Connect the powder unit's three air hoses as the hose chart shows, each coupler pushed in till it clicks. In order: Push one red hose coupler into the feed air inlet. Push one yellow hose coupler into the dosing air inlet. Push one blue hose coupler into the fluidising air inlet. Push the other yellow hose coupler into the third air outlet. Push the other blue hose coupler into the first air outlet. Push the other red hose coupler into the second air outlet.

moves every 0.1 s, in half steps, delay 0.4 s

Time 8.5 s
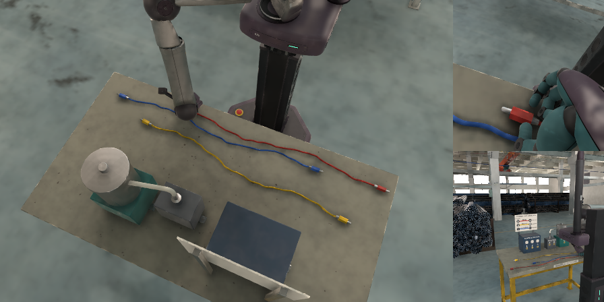C565 R449803435459591509543510590013t517528607i517567608m506543574r490540566l479539560e454675438

Rt500505500i500498503
Rt500499500i500498503
Ri499498502
Ri499498502
Ri499498502
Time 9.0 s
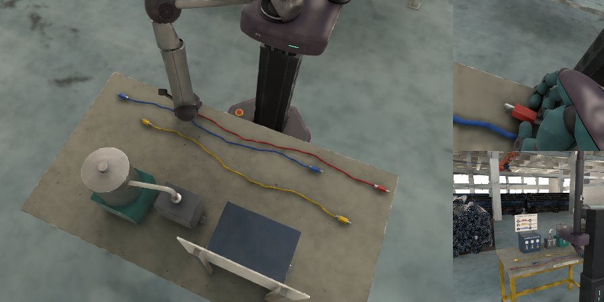C565 R448805436459591510543510590009t518529607i518563605m506543574r490540566l479539560e454676438

R499508497i500498502
Rt500501500i500502502
Rt501510496i501494498m500500499r500500498l500500499
Rt502520491i503486493m500500497r500500497l500500497
Rt503526486i504480488r500500497l501500497
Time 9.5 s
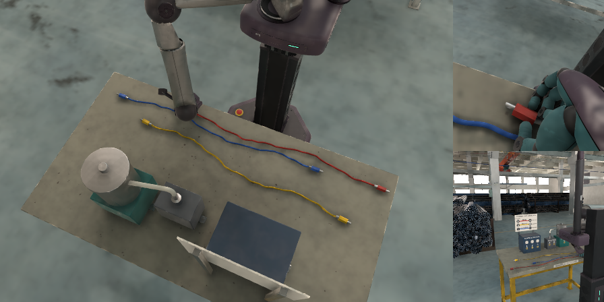C565 R448805436459591510543510590008t518529607i518560606m506543574r490540566l479539560e454676438

Ri504480488m500500497r500500497
Rt502523486m500500497r500500497l501501498
Rt502523486m500500497r500500497l500500498
Rm500500497r500500497l500500498
Rt503523485i504479487m500500497r500500497l500500498
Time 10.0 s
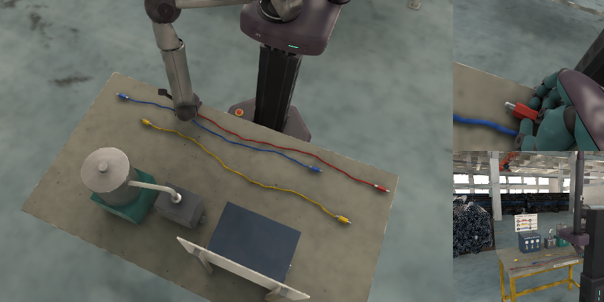C565 R448805436459591510543510590003t518533606i519558605m506543572r490540564l479539557e454676438

hold
R500504500i504478487m500500497r500501498l500501498
R499484497497498501500
R497460492497496501500
R493432477499488502500t503524484i505477485m500501499r499501499l500501499
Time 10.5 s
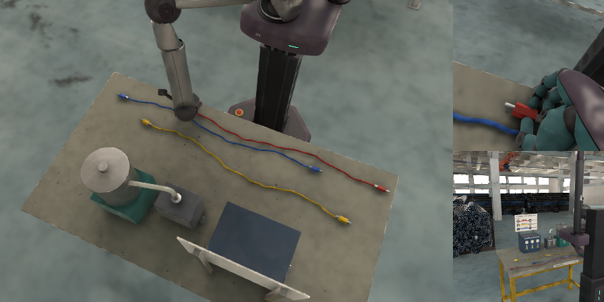C565 R448805435459591510543510590002t518534606i519559606m506543567r490540559l479540554e454676438

R488414459500478500500t502520487i504480488m500501498l500501498
R479412434503466499500t502516490i503484491m500501498r500501498
R471420413503454499500t501512493i502488494m500501498r500501498l500501498
R468430396504448500500t501512494i502489495r500501499l500501499
R469436388504442500500m500501500r500502500
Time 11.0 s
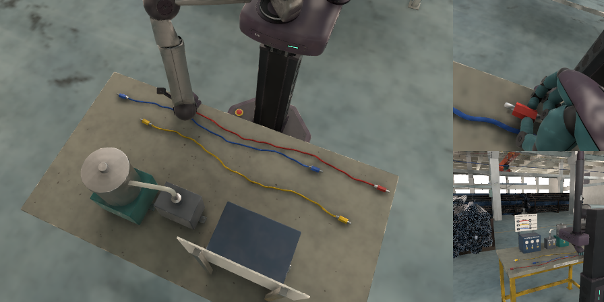C565 R448802435459591509542510590002t518534606i519559607m506543564r490541557l478541552e454672438

R481442382504438500500
R498450378504434502500e536472450
R522464378504432502500l500499501
R544480382504432502500
R565494389505434502500
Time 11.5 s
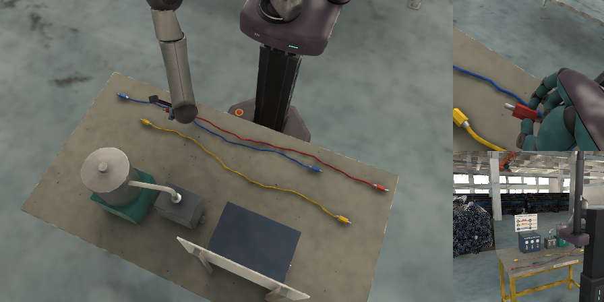C565 R442785417459591497512508599004t517533607i518559607m506545561r490543555l478543550e459660431

R582506396504436502500
R594516404503438503500
R597522410503442503500
R598526413503444503500
R591528414503444503500
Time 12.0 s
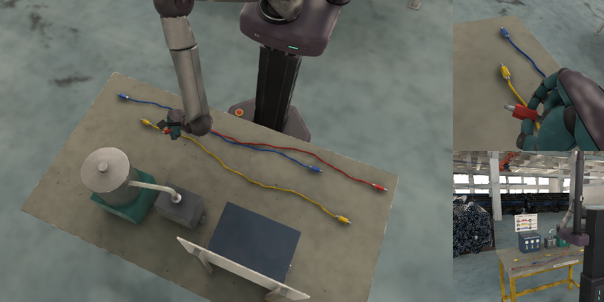C565 R444778394463591483471506596004t517533607i518559607m506546562r490544556l478542550e467656420

R578532414501446503500
R562536416501448503500e538540455
R546542418501454503500e532544462
R529544421501458503500t503515491i502487493m500499501l501500500
R515536428502468501500t503518489i503485492
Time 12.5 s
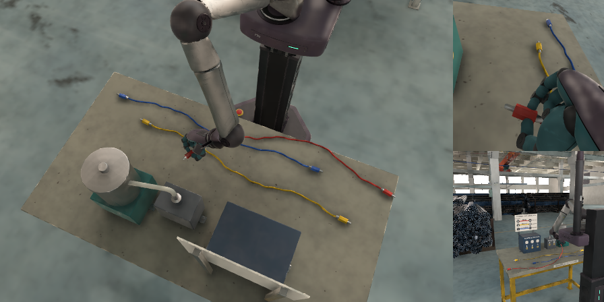C565 R462782374470591472435502576004t517533607i518559607m506546562r490544556l478542551e477660405

R504526438500476500500t504520487i504483490
R494514449t504522486i504481489
R489506460
R490500474t502517490i503485492m500501499r499500499
Rt502513493i502489495l500501499
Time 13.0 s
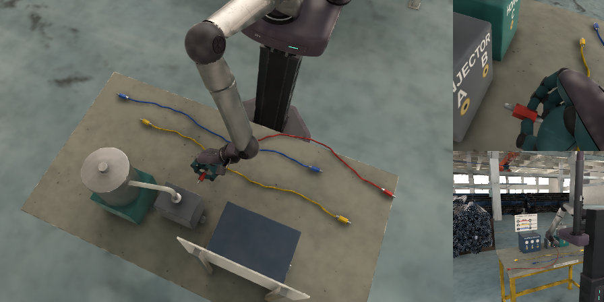C565 R473790355480591464412500548003t517533606i518559607m506545563r490544556l478542550e484668396

Rt502512493i502490495
Rl500500501
hold
hold
hold
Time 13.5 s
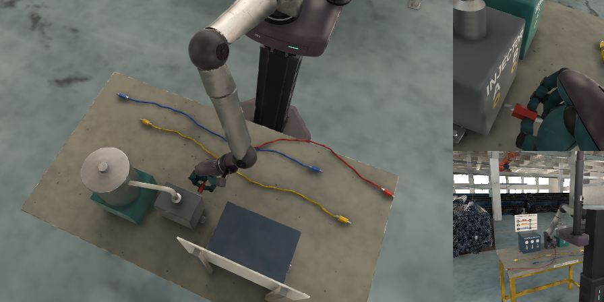C565 R472792346482591463410500543004t518533606i518558607m506546562r490544555l478542550e486671395

hold
R498498504
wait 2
R495498496
R493496490
R491496487
R492496488
R492498490500498500500
